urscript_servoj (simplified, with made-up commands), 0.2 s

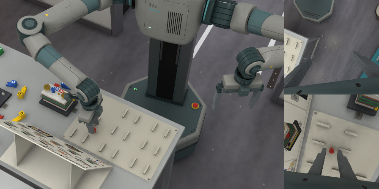R joints 93 35 -100 103 -89 81 160, 599 -157 892, 0 0 -100, -100 2 0, 34. L joints 130 66 -110 124 112 -95 78, 449 361 1091, 0 0 -100, -39 92 0, 128. Torso joints 674. Base. Camera 1326 264 2279, -56 -16 -81, -31 95 2
right: servoj([1.6285, 0.6024, -1.7535, 1.7990, -1.5604, 1.4101, 2.7855])
right: rq_move(187)
left: servoj([2.2639, 1.1564, -1.9237, 2.1618, 1.9494, -1.6605, 1.3699])
left: rq_move(0)
set_torso([0.674])
set_base([0.000, 0.000, 0.0000])

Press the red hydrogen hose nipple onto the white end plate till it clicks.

right: servoj([1.6047, 0.6026, -1.7625, 1.7968, -1.5857, 1.3925, 2.7869])
set_base([0.000, 0.000, 0.0001])
